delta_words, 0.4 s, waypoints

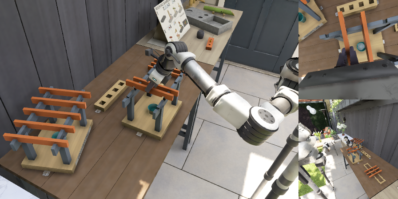R 25 617 794, -39 90 19, 44 0 90, 11. Camera 828, 3 65 76, 100 -4 0

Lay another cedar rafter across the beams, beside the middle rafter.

R right 1 down 5 near 1 close 5
